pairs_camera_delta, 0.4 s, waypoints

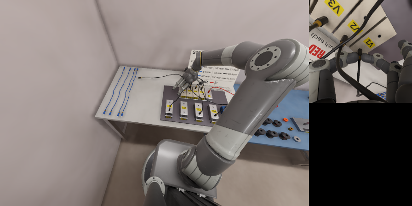R 253 -147 869, -12 42 90, -80 50 -34, 4, tips 0 -16 160, 30 95 176, 0 11 161, -30 95 176. Base. Head 13 57. Camera 1546, 0 -54 -84

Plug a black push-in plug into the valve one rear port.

position x=+0 y=+0 z=+0 rotation rx=-0.5 ry=-0.2 rz=+0.0 grip=+8 thumb thumb_x=+0 thumb_y=-3 thumb_z=-2 index index_x=+0 index_y=+27 index_z=-17 middle middle_x=+0 middle_y=+6 middle_z=-1 ring ring_x=+0 ring_y=+27 ring_z=-17 | base forward=+0 left=+0 turn_left=+0.0
